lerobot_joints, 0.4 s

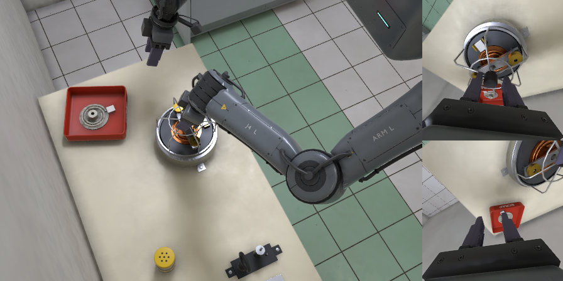R joints 58 61 -86 111 -53 -34 143, 453 -285 179, 34 4 -94, 25 96 13, 40. L joints 56 8 -88 83 -58 -40 103, 435 -90 135, 24 -24 -94, 69 72 0, 43. Torso joints 770. Base. Camera 642 432 1219, -20 -37 -91, -91 41 4
{"right_j1.pos": 57.9, "right_j2.pos": 61.3, "right_j3.pos": -86.2, "right_j4.pos": 111.5, "right_j5.pos": -53.3, "right_j6.pos": -34.4, "right_j7.pos": 143.2, "right_grip.pos": 42, "left_j1.pos": 55.6, "left_j2.pos": 8.4, "left_j3.pos": -88.5, "left_j4.pos": 83.0, "left_j5.pos": -58.0, "left_j6.pos": -40.2, "left_j7.pos": 103.5, "left_grip.pos": 46, "t1.pos": 770.3, "forward.pos": 0.0, "left.pos": 0.0, "turn_left.pos": 0.0}

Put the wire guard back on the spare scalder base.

{"right_j1.pos": 57.9, "right_j2.pos": 61.2, "right_j3.pos": -86.2, "right_j4.pos": 111.5, "right_j5.pos": -53.3, "right_j6.pos": -34.4, "right_j7.pos": 143.2, "right_grip.pos": 42, "left_j1.pos": 55.8, "left_j2.pos": 8.6, "left_j3.pos": -88.0, "left_j4.pos": 83.7, "left_j5.pos": -58.9, "left_j6.pos": -40.3, "left_j7.pos": 104.2, "left_grip.pos": 52, "t1.pos": 770.3, "forward.pos": 0.0, "left.pos": 0.1, "turn_left.pos": 0.0}
